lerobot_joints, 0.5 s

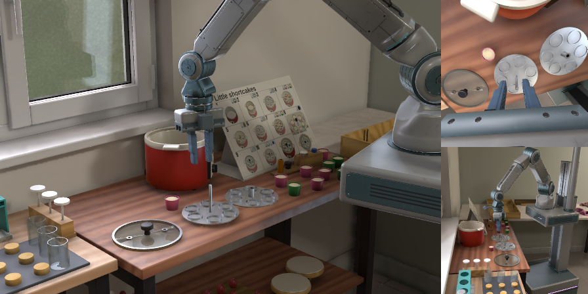R joints -36 43 -19 100 23 43 34, 531 210 816, -6 3 -100, -50 -86 0, 28. Torso joints 483. Base. Camera -368 1485 1343, 53 -79 -31, -83 -55 -1
{"j1.pos": -36.5, "j2.pos": 43.3, "j3.pos": -18.7, "j4.pos": 100.4, "j5.pos": 23.5, "j6.pos": 43.1, "j7.pos": 34.5, "grip.pos": 25, "t1.pos": 483.0, "forward.pos": 0.0, "left.pos": 0.0, "turn_left.pos": 0.0}

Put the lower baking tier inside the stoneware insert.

{"j1.pos": -40.8, "j2.pos": 43.1, "j3.pos": -17.0, "j4.pos": 108.0, "j5.pos": 21.7, "j6.pos": 33.0, "j7.pos": 27.4, "grip.pos": 25, "t1.pos": 482.7, "forward.pos": 0.0, "left.pos": 0.0, "turn_left.pos": 0.0}
